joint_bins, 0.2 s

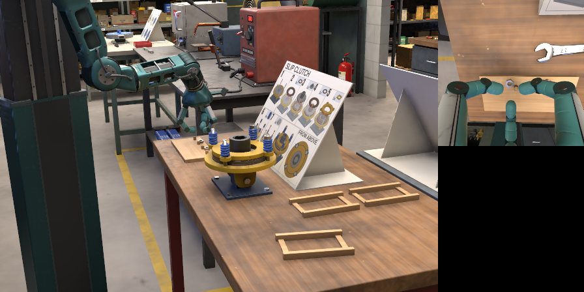R joints -82 9 87 30 -63 130, 89 421 50, 0 7 -100, 57 -82 -6, 30, tips 0 -23 137, 20 12 136, -20 12 137. Torso joints 824. Base. Camera 1456 -641 529, -74 61 -29, 65 76 -4

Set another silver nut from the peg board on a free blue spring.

126 136 113 126 124 129 52 128 128 128 128 128 128 128 128 128 128 128 128 128
